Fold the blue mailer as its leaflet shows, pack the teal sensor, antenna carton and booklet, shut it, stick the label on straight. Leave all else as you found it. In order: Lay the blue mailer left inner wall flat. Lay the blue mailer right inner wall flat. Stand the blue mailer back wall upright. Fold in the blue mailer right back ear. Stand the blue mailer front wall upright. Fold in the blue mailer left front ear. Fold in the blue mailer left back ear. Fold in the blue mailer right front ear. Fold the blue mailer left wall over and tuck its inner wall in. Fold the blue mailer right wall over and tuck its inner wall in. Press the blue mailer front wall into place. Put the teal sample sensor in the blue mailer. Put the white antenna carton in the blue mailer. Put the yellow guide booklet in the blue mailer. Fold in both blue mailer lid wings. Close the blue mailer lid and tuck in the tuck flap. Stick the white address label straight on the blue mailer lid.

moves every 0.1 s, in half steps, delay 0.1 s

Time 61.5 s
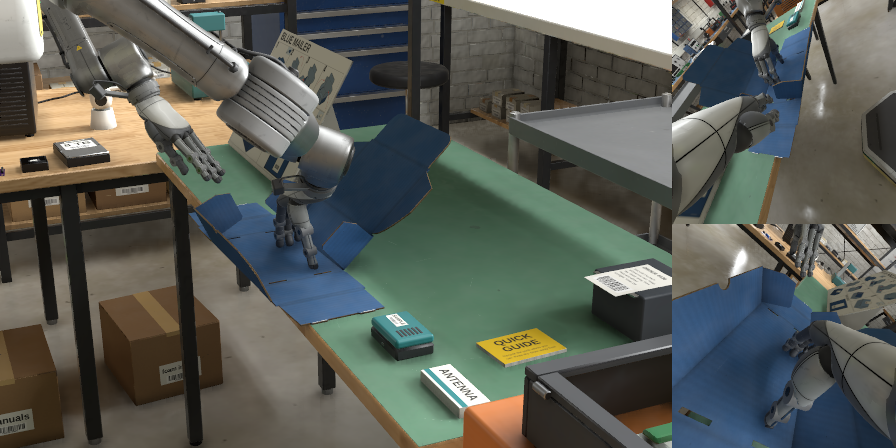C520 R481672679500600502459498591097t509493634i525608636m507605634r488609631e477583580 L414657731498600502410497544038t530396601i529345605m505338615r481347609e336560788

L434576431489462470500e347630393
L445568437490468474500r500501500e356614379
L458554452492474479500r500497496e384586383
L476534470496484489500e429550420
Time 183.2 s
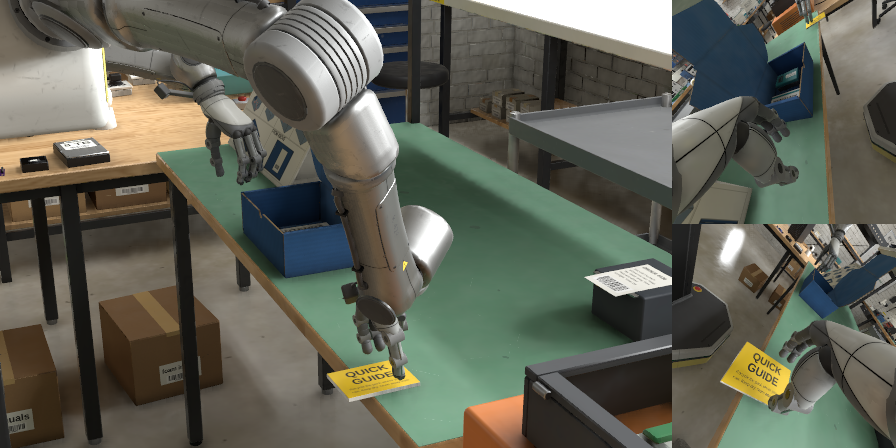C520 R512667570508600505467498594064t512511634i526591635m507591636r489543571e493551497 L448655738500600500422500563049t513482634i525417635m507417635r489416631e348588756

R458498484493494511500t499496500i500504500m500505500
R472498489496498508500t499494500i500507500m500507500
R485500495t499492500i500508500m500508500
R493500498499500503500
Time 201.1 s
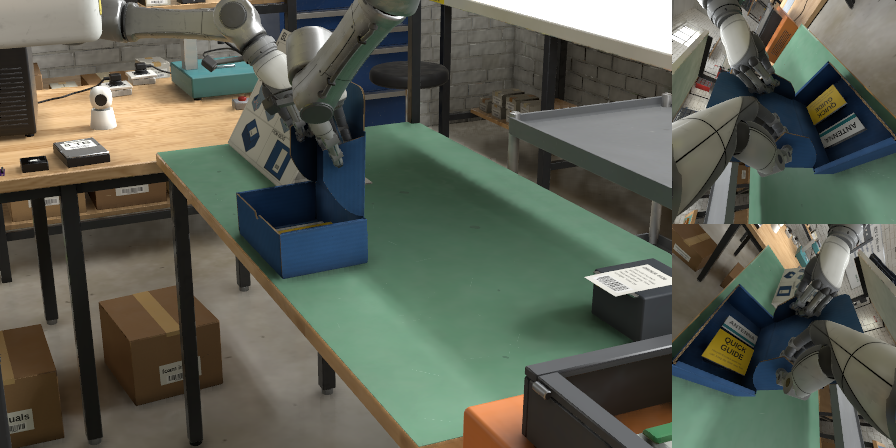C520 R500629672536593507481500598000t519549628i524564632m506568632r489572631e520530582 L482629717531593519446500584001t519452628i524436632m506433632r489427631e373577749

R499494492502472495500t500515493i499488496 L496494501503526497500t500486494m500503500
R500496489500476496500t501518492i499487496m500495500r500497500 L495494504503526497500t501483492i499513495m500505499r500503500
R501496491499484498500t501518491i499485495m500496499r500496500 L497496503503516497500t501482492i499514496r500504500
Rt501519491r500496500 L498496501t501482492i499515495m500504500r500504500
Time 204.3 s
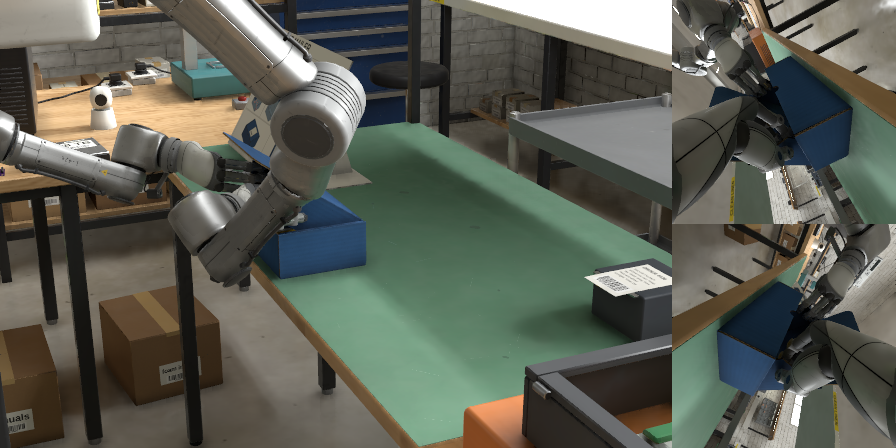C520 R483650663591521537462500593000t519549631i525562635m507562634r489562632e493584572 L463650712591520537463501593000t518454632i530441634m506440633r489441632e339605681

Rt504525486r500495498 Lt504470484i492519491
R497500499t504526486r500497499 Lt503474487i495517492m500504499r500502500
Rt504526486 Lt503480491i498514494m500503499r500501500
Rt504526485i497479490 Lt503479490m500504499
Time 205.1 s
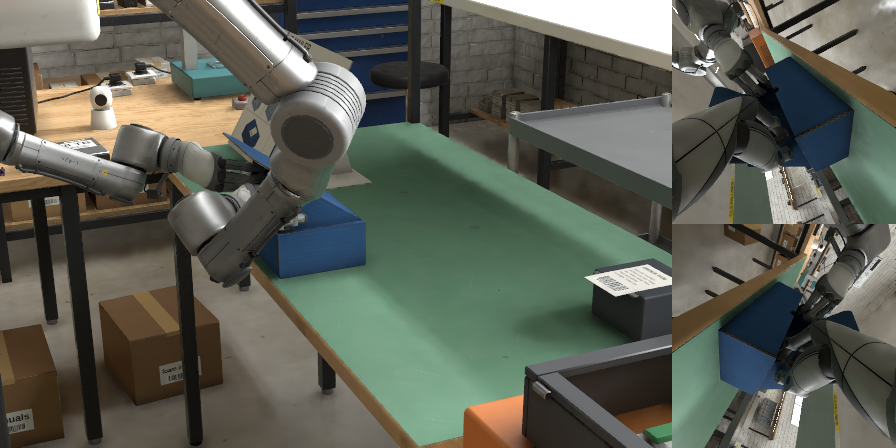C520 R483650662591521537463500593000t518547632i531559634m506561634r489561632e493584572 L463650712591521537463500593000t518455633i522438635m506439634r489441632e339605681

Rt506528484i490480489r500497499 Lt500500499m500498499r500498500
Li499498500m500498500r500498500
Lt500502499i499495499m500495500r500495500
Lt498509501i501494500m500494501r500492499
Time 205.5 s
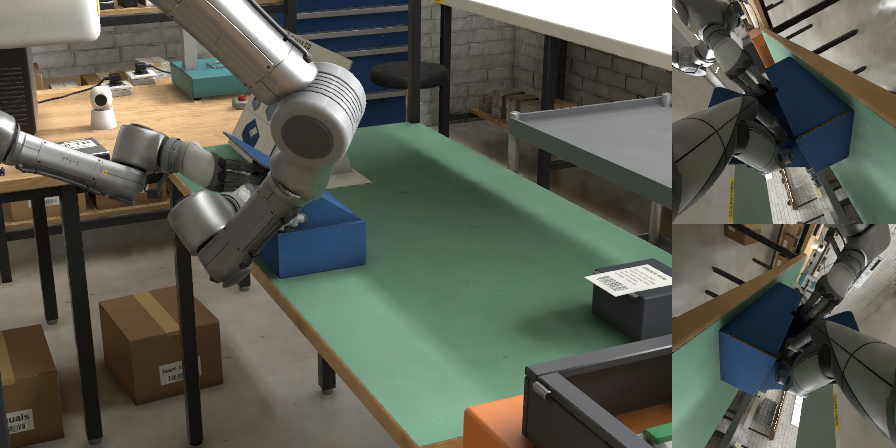C520 R483650663591521537462500593000t518548631i526561634m506562634r489561632e493584572 L463650712591521537463500593003t518456632i521437635m506437634r489439632e339605681

Lt498512501i502495500r500492499
Lt498511502m500498501
Rt506527485i495479490m501498499r500498500 Li503499501m500499501r500498500
Rt505520490i496485493m501500500r500499500 Lt500501501
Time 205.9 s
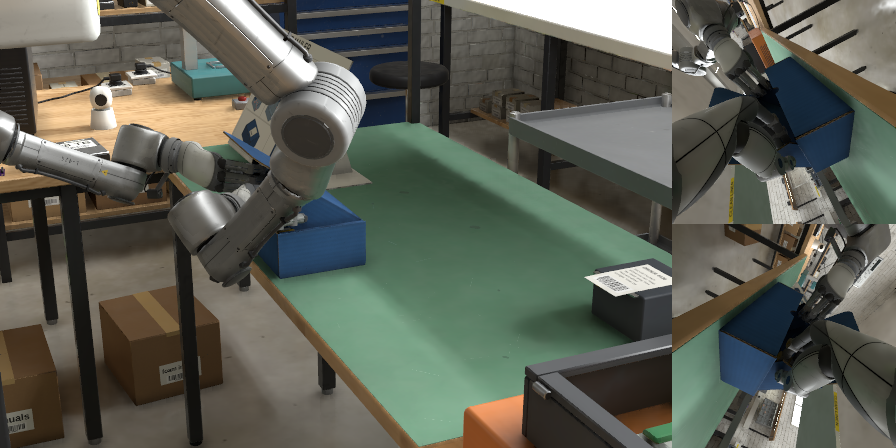C520 R483650663591521537462500593000t518548631i526561634m506562634r489561632e493584572 L463650712591521537463500593022t515470634i523431635m506432635r489430631e339605681

Rt505523488i496483492m501499499 Lt500498500i502500500
Rr500501500
Rt505522489i496484493m500499500
Rt506526486i496481491m500497499r500499500 Le496496517
Rt506526486r500497499 Le484488549
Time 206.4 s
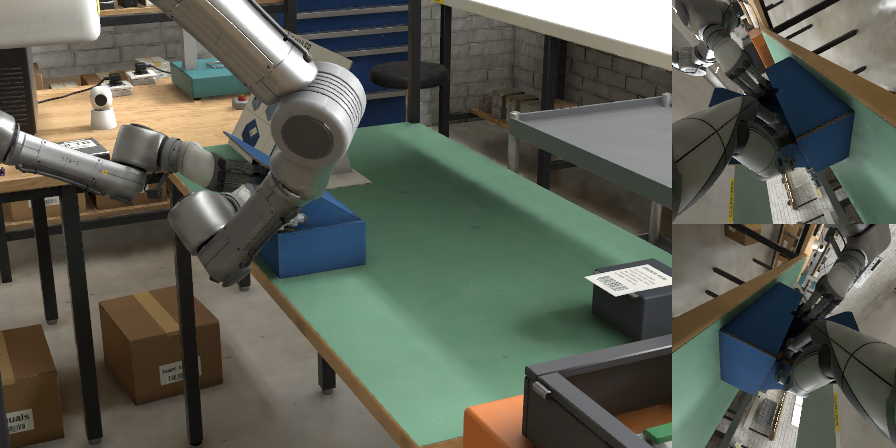C520 R483650663591521537462500593000t518548631i524561634m507563634r488563633e493584572 L463650712591521537462500593020t516468634i525431635m506431635r489430631e339605682

Rt506526486 Le476480573
Rt507529483i494479489r500499499 L498498501e479476581
Ri493478489 Le486474576
Rt507529483r501497499 Le489476568
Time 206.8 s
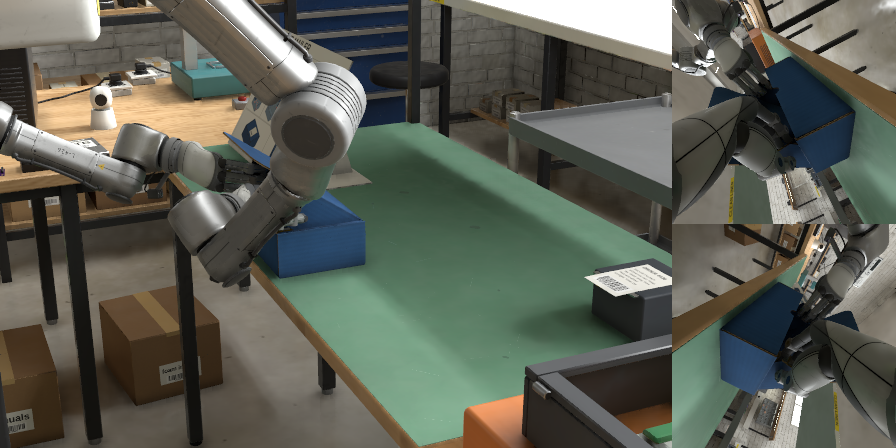C520 R483650663591521537462500593000t518548631i527561634m507562634r488563632e493584572 L464650712591521537463500593020t516468634i525431635m506431635r489430631e335600697

Rt507529483 L497500497e493476562
Le498478558
Rt507528484i495480490m499497499 Le501478555
Rt506521490i496485494m499499500r500499500 Le503478552
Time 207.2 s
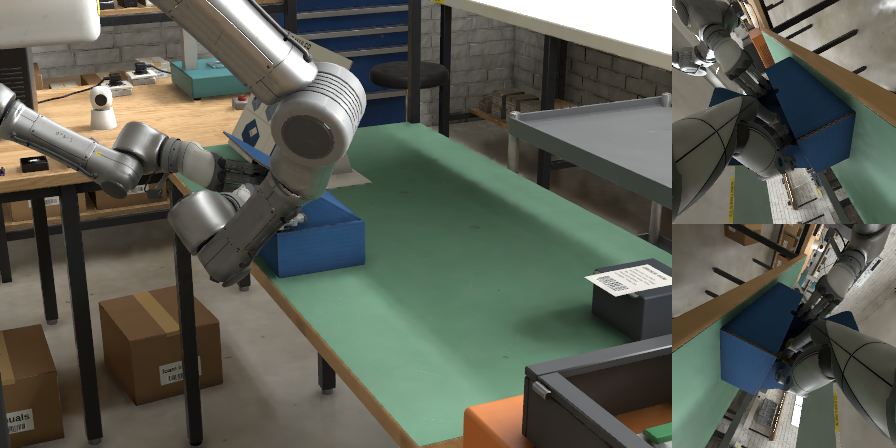C520 R483650663591521537462500593000t518548631i526561634m507562634r489562632e493584572 L463650712591521537463500593020t516468634i525431635m506431635r489430631e334597706

Rt507524487i494483492 Le506478549
Rt507527485i492480490m500497499 Le507478548
Rt507527485i496481491m500496498 Le509478548
Rt506520490i500487495m500498499r500499500 Le511478547
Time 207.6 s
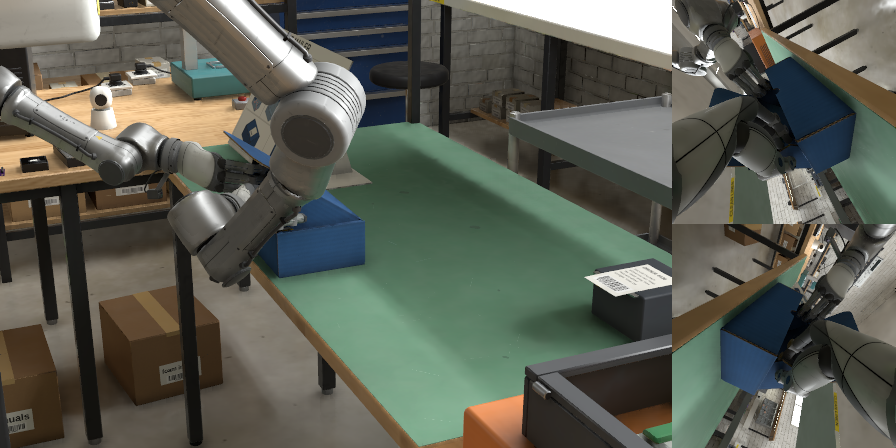C520 R483650663591521537462500593000t518548631i522562634m506563635r489563633e493584572 L463650712591520537463500593020t516468634i525431635m506431635r489430631e334592716

Rt506523488i502486495m500497499 Le516476548
Rt507526485i499483492m500496498 Le519476551
Rt507529483i499480491m500495498 Le524472553
Rt507525485i499482492m500496498r500499500 L499498498e530470557
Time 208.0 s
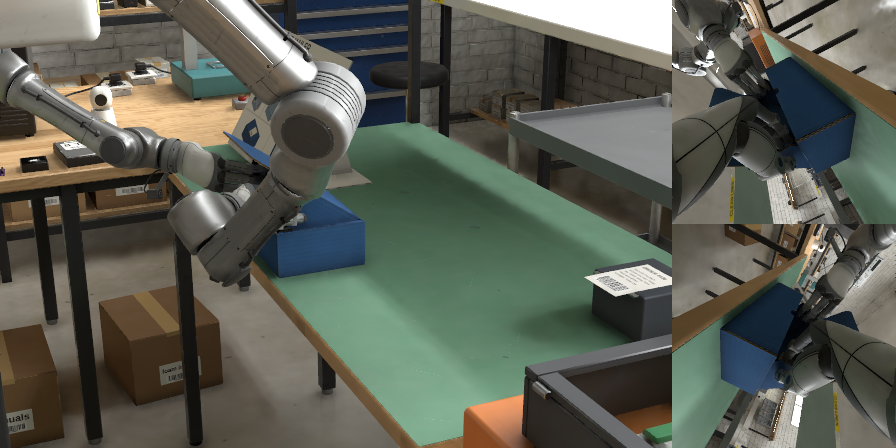C520 R483650663591521537462500593000t519549631i522562635m507563635r489563633e493584572 L463650712591520537462500593020t516468634i525431635m506431635r489430631e337587726

Rt507528483i499480491m500495498 Le539466564
Rt507528483i496479490
Rt507528483i497479490r499500500 Le517486523
Rt507529483i494478489
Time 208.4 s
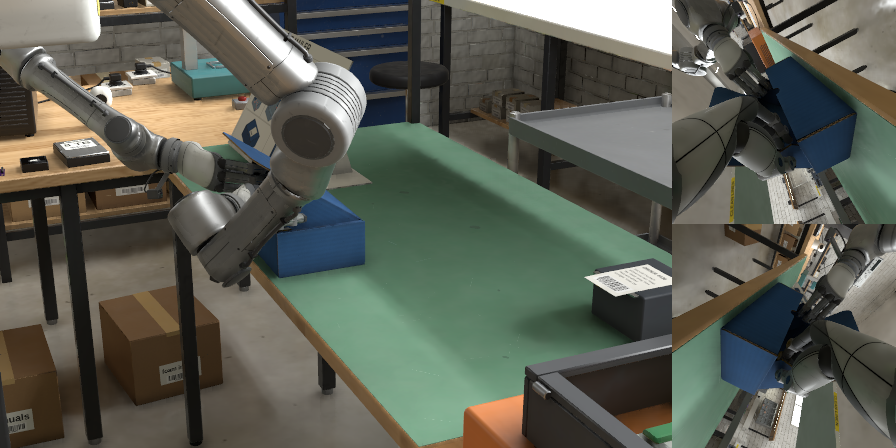C520 R483650663591521537462500593000t519549631i527561634m507563635r489564634e493584572 L463650712591520537462500593020t516468634i525431635m506431635r489430631e343582736

Rt508529482 L499498498
Rt508529483r500499499
Rt508527484i499481491m499496498
Rt507527484r501498499
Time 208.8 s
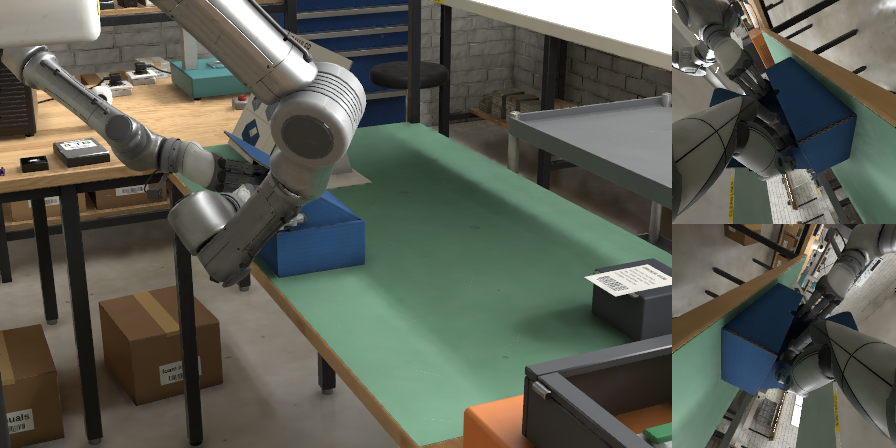C520 R483650663591521537462500593000t519549631i522562634m507563635r488564634e493584572 L463650712591521537462500593020t516468634i525431635m506431635r489430631e343581738

Rt508528483r501496499 Lt500501500i500499500m500499500r500499500
Rt508527484i496479490 L477492489t500502500i500498500m500497500r500498500
Rt508529483i495478489m500495498r500497499 L441484479t500501500i500499500m500499500r500499500
Rt508529483r500499500 L420480474t499504500i500496500m500496500r500496500
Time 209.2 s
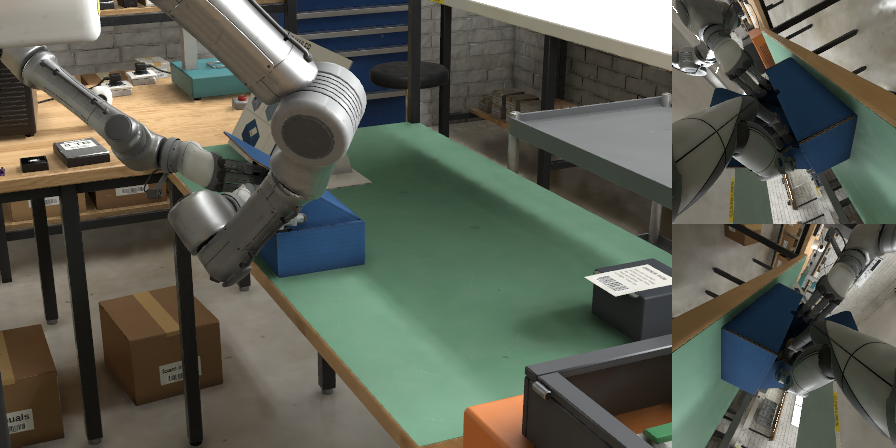C520 R483650663591521537462500593000t519549631i526562634m506563634r489564633e493584572 L462649711591521537462500593022t515469634i525431635m506430635r489430631e342581737

Rt508529482 L421484478t500501500i500499500m500499500r500499500
Rt508529482i493477488 L426492498t499504500i500496500m500496500r500496500
Rt508529482r500499500 L425502522t500502500r500498500
Rt509529482 L436504539499500503500t499504500i500496500m500496500r500496500e495448538
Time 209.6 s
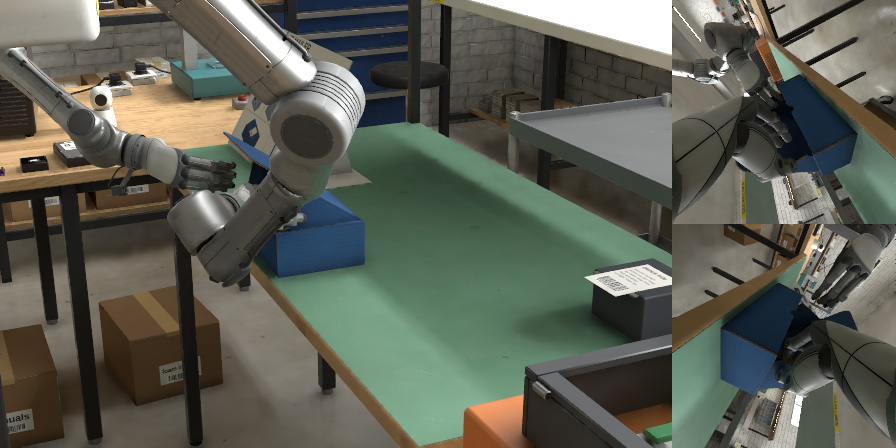C520 R483650663591521537462500593000t519549631i528561634m507563634r489564634e493584572 L446647708591521537462500593027t515471634i525428635m506428635r489427631e331574737

Rt509529482i496478489 L453502545494500507500t500502500r500498500e501452538
Rt507521489i497484493m500498499 L473496542487496516500t499503500i500497500m500497500r500497500e502454533
Rt506519491i498485494m500498500 L485490533478494527500t500501500
Rt506519490i500486494 L495482526473492536500t499504500i500497500m500497500r500497500
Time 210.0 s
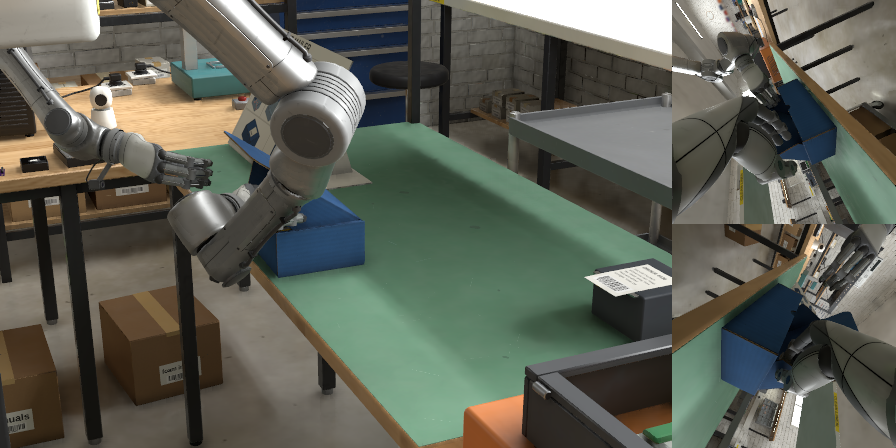C520 R483650663591521537462500593000t519549631i522562634m507563634r489564634e493584572 L436648717589528536462503592035t514474634i525424635m506424635r489423631e330564744

Rt506519490i499485494r500500499 L498480522470492539500t500502500
Rt506519490 L498478522468492540500t499504500i500497500m500497500r500497500e502446529
Rt506519491r500498499 L500476523468492540500t500501500e519438540
Rt506519491m500497499r500495499 L503472520467492542500t499503500i500497500m500497500r500497500e557422562
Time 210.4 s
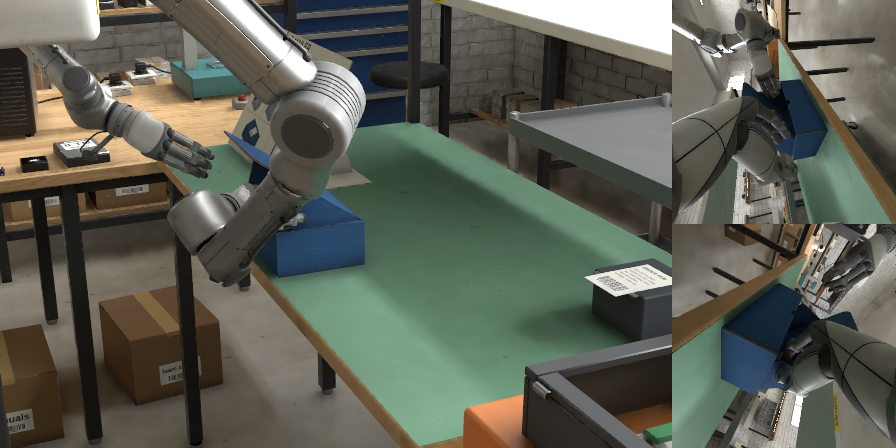C520 R483650663591521537462500593000t519549631i524562635m507564635r489565633e493584572 L434645722575557532455511588041t514477634i525421635m506420635r489420631e329553750

Rt506519490 L506468517465492543500t500501500r500499500e590404575
Rt506519490r500497499 L507468519464492546500t499504500i500497500m500497500r500497500
Rt507523487i497482492m500497498r499500500 L507470523464492547500t500501500i500499500m500499500r500499500
Rt507526485i497481491m499496498 L507470523463492548500t499504500i500497500m500497500r500497500
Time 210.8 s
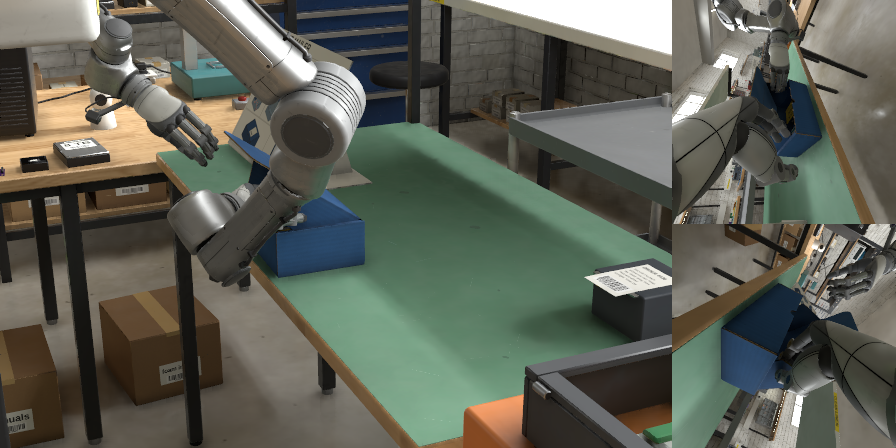C520 R483650663591521537462500593000t519549631i524562635m507564635r489563633e493584572 L434641726553583518445517582046t514480634i525418635m506417635r489418631e344535763

Rt508528483i498479490m499495497r500498499 L507470523462492546500t500501500i500499500m500499500r500499500
Rt507524486i500482492m500496498 L507472523463490548500t499504500i500497500m500497500r500497500
Rt507526485i497480491m500495498 L507474523464490547500t500501500i500499500m500499500r500499500
Rt508528483i492477488m500495498r500497499 L510476522464490547500t499503500i500497500m500497500r500496500
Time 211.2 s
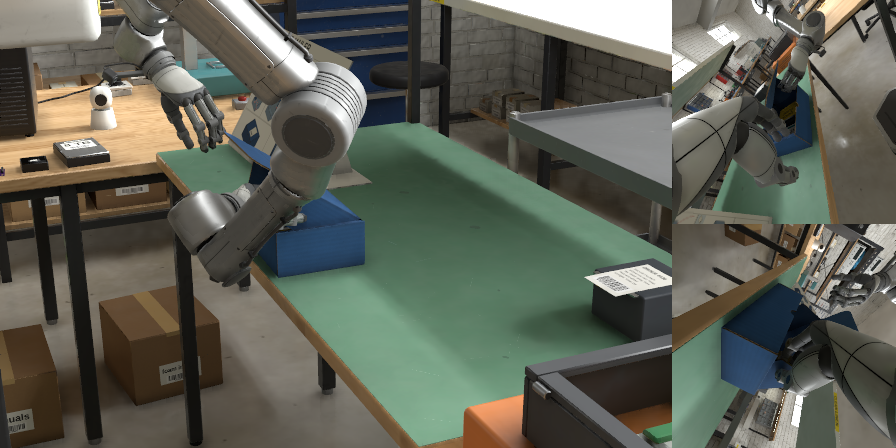C520 R483650663591521537462500593000t519549631i528562634m507563634r489564633e493584572 L434635730518598493433518572053t513483634i525415635m506415635r489415631e363519770

Rt508528483i496478489r500496499 L509480518466492545500t500500499i500499500m500499500r500499500
Rt507525486i500482492m500496499r500497499 L510482515466492545500t499503500i500497500m500497500r500497500e547510506
Rt508528483i498479490m500495498 L512484515467492544500t500501500i500499500m500499500r500499500e551520504
Rt507524486i498480491m500496498r500498500 L511488513469492542500t499504500i500497500m500497500r500497500e548526503
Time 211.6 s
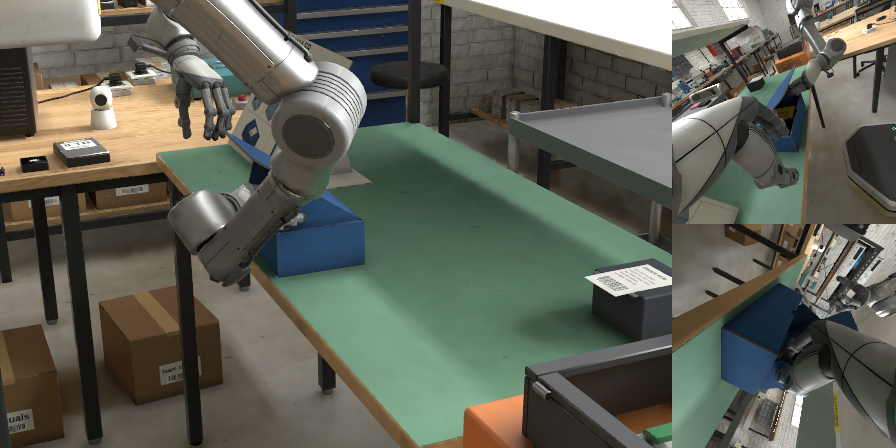C520 R483650663591521537462500593000t519550631i524562634m507564635r489564633e493584572 L435632732492596471425513565055t513485634i525413635m506413635r489413631e369519771

Rt506518490i496484493m500498499 L511492511470492539500t500501500i500500501m500499500r500499500
Rt507523488i491481491m499497499 L512494508470492539500t499503500i500497500m500497500r500497500e540546498
Rt508525486i493478490m499496499r500499500 L513496506471492537500t500501500i499500500m500499500r500499500e530556495
Rt506519490i496484493m500497499r500499499 L520500503477486534500t499503500i500496500m500497500r500497500e521560492
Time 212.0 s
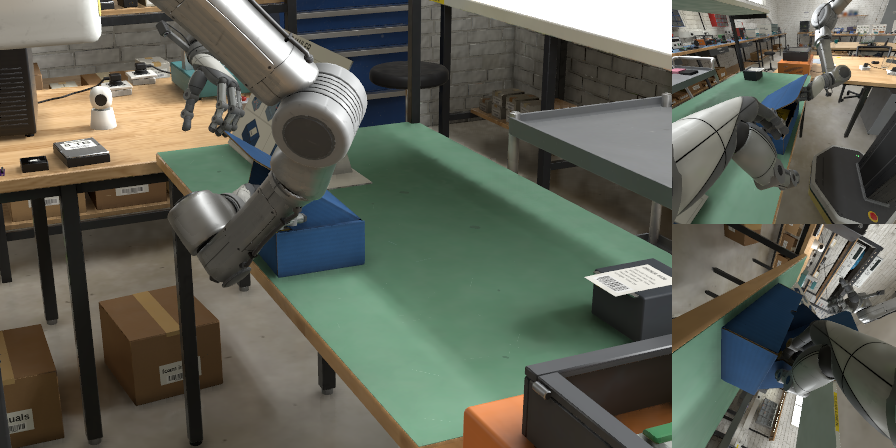C520 R483650663591521537462500593000t519549631i526562634m507564635r489564634e493584572 L437629734467578447418504557062t512488634i525411636m506410635r488410631e379528771

Rt506519490 L533504498484472532500t500501500i500499500m500499500r500499500e510552492
Rt506519490 L553506493490462531500t499503500i501496500m500497500r500497500e505544492
Rt506519490i499485494m500498499r500497499 L570510493494458530500t500501500i501500500m500499500r500499500e516540492
Rt506519490 L588512495494458530500t499504500i500496500m500497500r500496500e537540490
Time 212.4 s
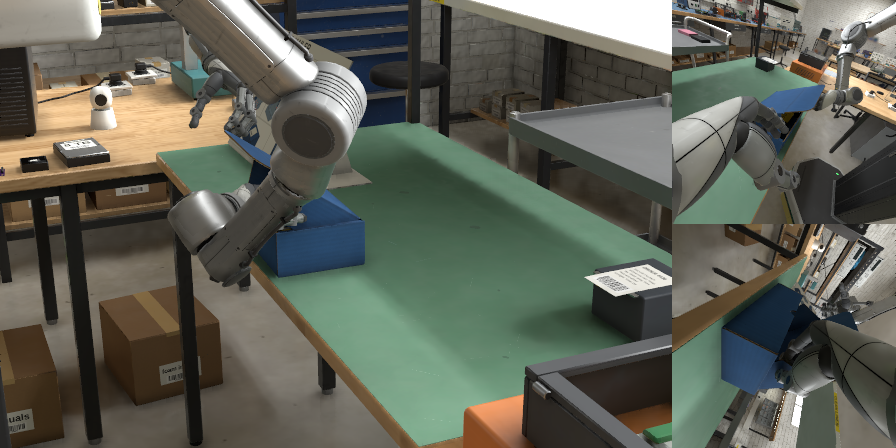C520 R483650663591521537462500593000t519549631i523562634m507564635r489564633e493584572 L443629734462564433410492543065t512490634i525408636m507408635r488408631e380535770

Rt506519491 L599516495495456532500t500502500i499500500m500499500r500499500e544540488
Rt506519491 L600522494495456532500t499503500i500496500m500497500r500497500
Rt507521489i498484493m500497499 L600526494496454529500i500499500m500499500r500499500
Rt507524487i498482492m499496499 L596528494496454529500t499503500i500496500m500496500r500496500
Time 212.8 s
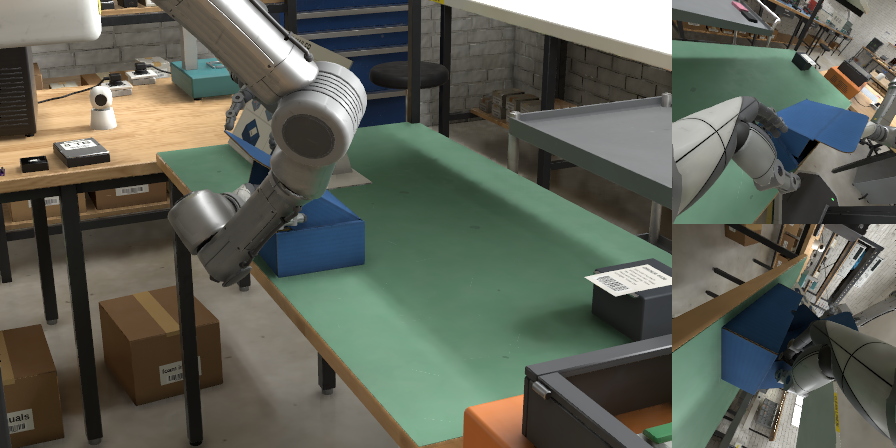C520 R483650663591521537462500593000t519549631i524562635m507564635r489564633e493584572 L465633733473551418406469512072t511493634i525405636m507405635r488405631e392545767

Rt508527485i498480491m499495498r500497499 L585530492496456529500i500498500m500499500r500499500
Rt508528483i498479490 L566532484497460527500t499503500i500496500m500496500r500496500
Rt507525486i498481491 L550530475498464524500t499506500i500494500m500494500r500494500
Rt507523487i499482492m500496498 L534526455498476518500t499509500i500491500m500491500r500491500
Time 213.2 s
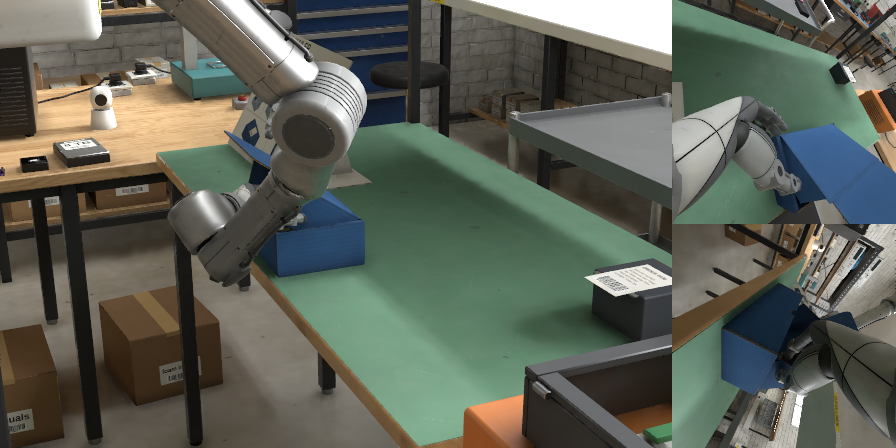C520 R483650663591521537462500593000t519550631i523562634m506564635r489564633e493584572 L481638731486543411413451490077t511496634i525402636m507403635r488402631e400548764

Rt507525486m500495498 L523520431500488511500t498510500i500490500m500489500r500490500
Rt507528484i499479491m500494498 L517512432t499509499i500494500m500490500r500491500
Rt507521489i499483493m500497499r500498500 L509504456501500502500t499506499i500495499m500493500r500493500
Rt506518491i500485494 L503500480
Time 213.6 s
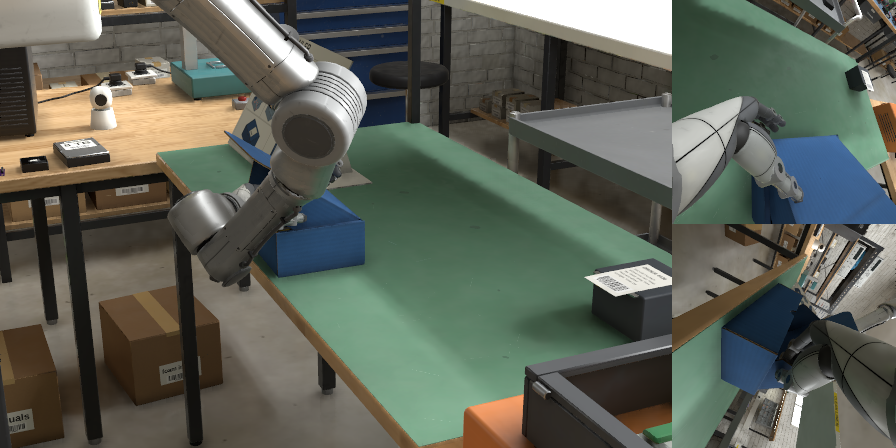C520 R483650663591521537462500593000t519550631i521563635m507564635r489564633e493584572 L487643719492541409420443481102t509508634i525391636m507389635r488389632e406549762

Rt506521488i500483493m500496498
Rt507525486i498480491m500495498r500499499
Rt507528483i498478489m500494497
Rt506520489i499483493m500497499
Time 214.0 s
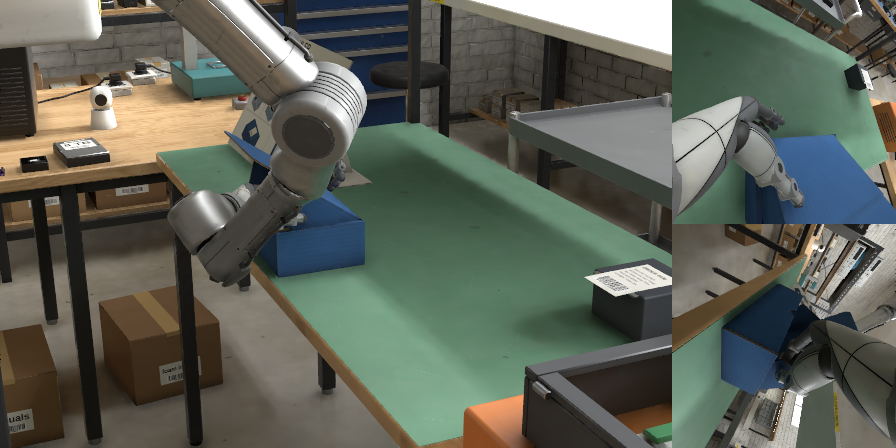C520 R483650663591521537462500593000t519550631i523563635m507564635r489564634e493584572 L488643718492541409420443482104t509510633i525388635m507387635r488387632e407549762

Rt506518490i501485494r500497499
Rt506522488m500495497r500496499
Rt507525486i500481492m499493497 L499498496
Rt507528484i499479490 L500498496
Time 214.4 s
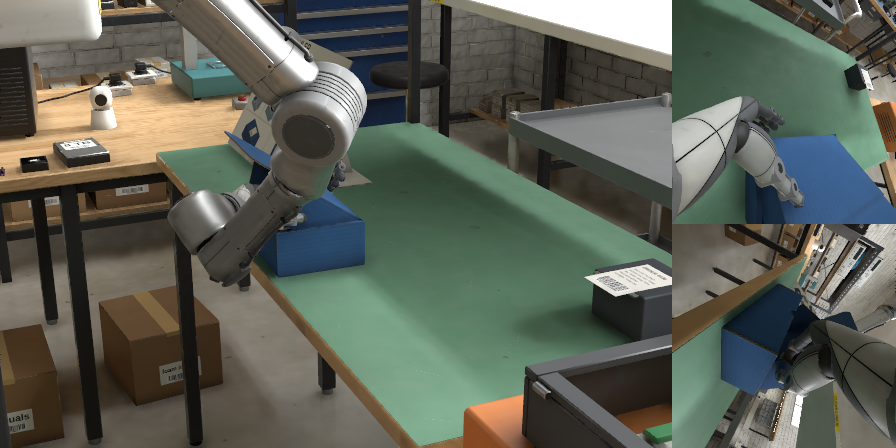C520 R483650663591521537462500593000t519549631i523563635m507564635r489564633e493584572 L488643718492541409420443482104t509510633i525388635m507387635r488387632e407549762

Rt507527484r500497499
Rt507528483i496478489r500498500
Rt508528483i490477488
Rt508528483 L499498496
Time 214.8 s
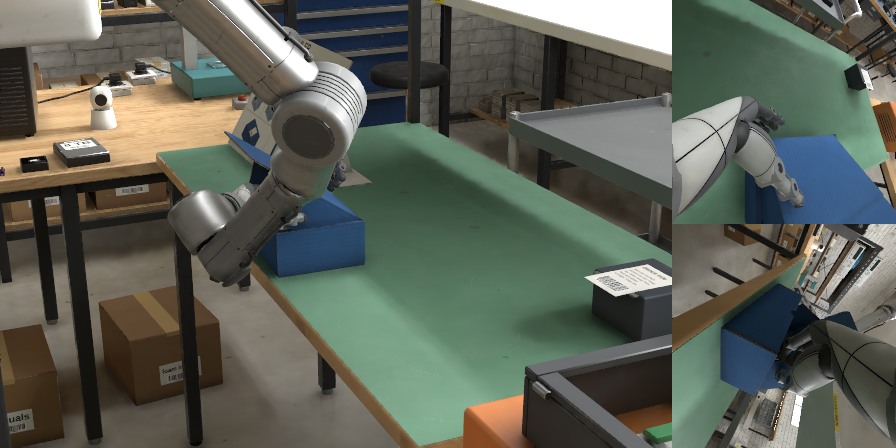C520 R483650663591521537462500593000t519549631i529562634m506563635r489564633e493584572 L488643718492541409420443482104t509510633i525388635m507387635r488387632e407549762

Rt507525486i501482492m500495498r500500499 L503502486500502500500
Rt508528483i499479490r500501500 L508508476501504502500
Rt508528483i498478490r500499500 L508510476500504504500
Rt508528483i495477489r500495499 L504508483500502504500
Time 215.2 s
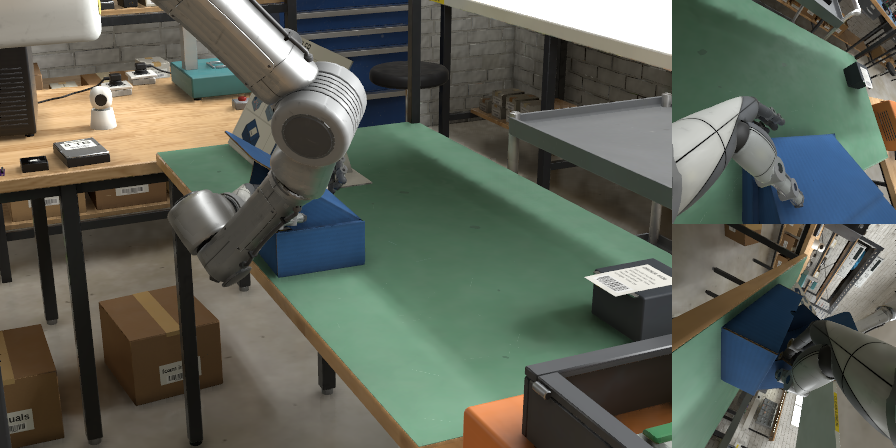C520 R483650663591521537462500593000t519549631i529562634m506563635r489565633e493584572 L489645715490541409420442483104t509510633i525388635m507387635r488387632e410550761

Rt508527484m500496499r500494498 L498508490500502504500
Rt508527484i501480492r500497498 L495508491500500504500
Rt508527484i500479491r500499499 L495506491499500503500
Rt507524487i500481492m500497499r500498499 L495502493499500503500
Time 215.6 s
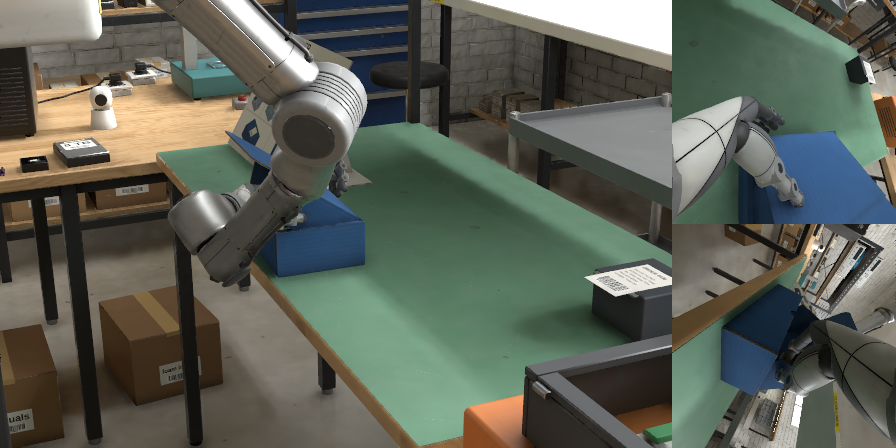C520 R483650663591521537462500593000t519550630i522563635m506564635r489564633e493584572 L489647713488539409422439484104t509510633i525388635m507387635r488387632e411551760

Rt507521489i499482492m500498499r500495498
Rt507523487i493479490m500497499
Rt508526485i494478489
Rt506519490i496483492m500498499
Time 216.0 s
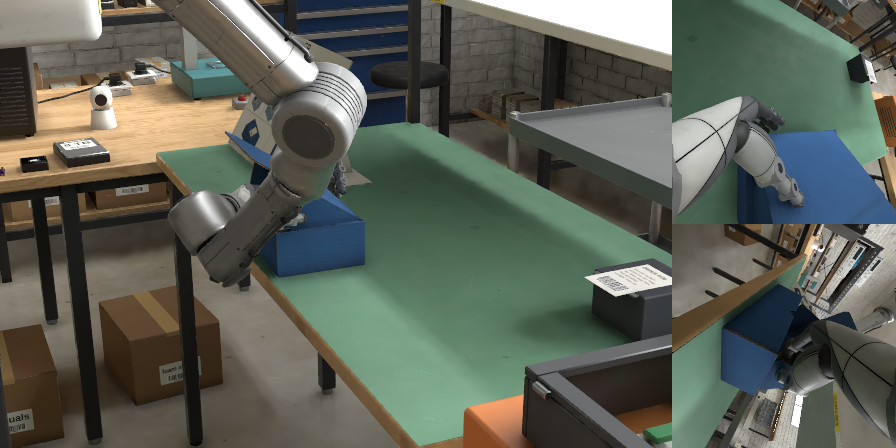C520 R483650663591521537462500593000t519549631i526562635m507564635r489564633e493584572 L488647713487539409423438485104t509510633i525388635m507387635r488386632e411552760

Rt504513494i496488495m500499500r500497499
Rt501504499i496496499r500499500
Rt500501500i500501500m500501500r500501500
Rt500500499r500501500 Lr500501499
Rt500500499i500501500m500501500r500501500
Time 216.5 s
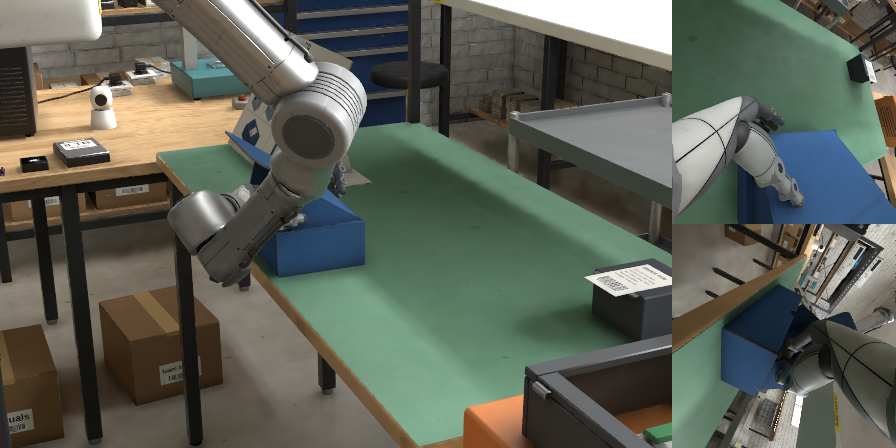C520 R483650663591521537462500593000t518547632i526563635m507564635r489564633e493584572 L488647713487539409423438485104t509510633i525388635m507387635r488386632e411551760

Rt500500499i500501500m500502500r500501500
Rt500497500i500503500m500504500r500504500
Rt498491502i500506500m500505500r500506499 Lr500500501
Rt498488503i499505500m500503500
